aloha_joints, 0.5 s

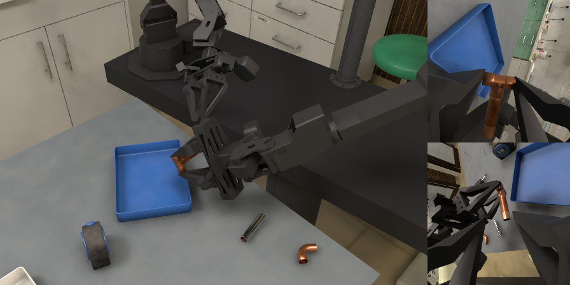R joints 67 3 115 120 -33 136, 330 -77 168, 67 38 -63, -16 -76 -63, 38. L joints 48 33 87 84 26 163, 415 -55 113, 18 -86 -48, -3 -50 87, 38. Camera 815 356 663, -58 -48 -66, -64 77 0
[0.834, 0.573, 1.517, 1.467, 0.459, 2.853, 0.57, 1.172, 0.054, 2.000, 2.095, -0.577, 2.375, 0.58]

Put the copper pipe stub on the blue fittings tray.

[0.834, 0.572, 1.517, 1.467, 0.459, 2.853, 0.42, 1.099, 0.158, 1.977, 2.078, -0.444, 2.418, 0.57]
